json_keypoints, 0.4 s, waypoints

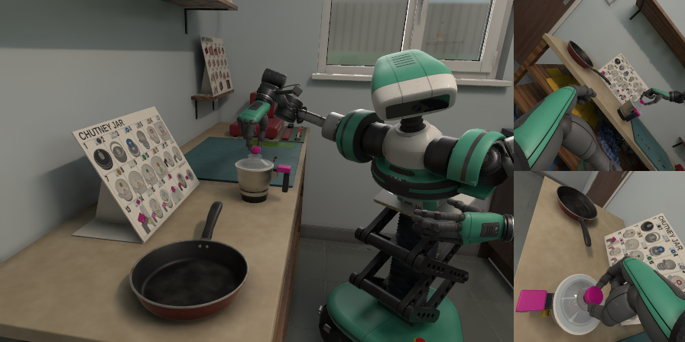R 561 -252 972, 1 -1 -100, 97 25 0, 15, tips 15 26 124, 15 66 125, 6 45 63, -10 43 56, -22 42 51. L 378 228 904, -5 -100 -4, -100 5 2, 96, tips 15 22 118, 21 -115 119, 4 -116 120, -13 -116 117, -28 -112 96. Base. Camera 1180 597 1244, -57 -76 -32, -81 59 3
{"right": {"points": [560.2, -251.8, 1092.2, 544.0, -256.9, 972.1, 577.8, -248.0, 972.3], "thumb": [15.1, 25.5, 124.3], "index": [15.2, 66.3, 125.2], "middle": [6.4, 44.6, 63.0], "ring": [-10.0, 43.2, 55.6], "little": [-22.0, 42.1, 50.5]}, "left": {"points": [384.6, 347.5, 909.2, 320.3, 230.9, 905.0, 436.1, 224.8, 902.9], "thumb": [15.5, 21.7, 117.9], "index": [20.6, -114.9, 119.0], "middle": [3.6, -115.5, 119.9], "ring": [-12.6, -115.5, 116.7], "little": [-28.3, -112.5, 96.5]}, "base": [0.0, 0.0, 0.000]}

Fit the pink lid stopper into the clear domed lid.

{"right": {"points": [560.0, -251.2, 1082.7, 551.0, -254.3, 962.7, 570.3, -249.3, 962.7], "thumb": [18.2, 54.4, 114.2], "index": [19.3, 38.5, 114.3], "middle": [6.4, 44.7, 63.0], "ring": [-10.2, 43.5, 55.5], "little": [-21.7, 42.1, 50.5]}, "left": {"points": [384.6, 347.6, 909.2, 320.4, 230.9, 904.9, 436.2, 224.8, 902.8], "thumb": [15.4, 21.8, 117.8], "index": [21.4, -114.3, 119.1], "middle": [3.6, -115.4, 119.9], "ring": [-12.6, -115.6, 116.7], "little": [-28.4, -112.8, 96.2]}, "base": [0.2, 0.2, 0.000]}
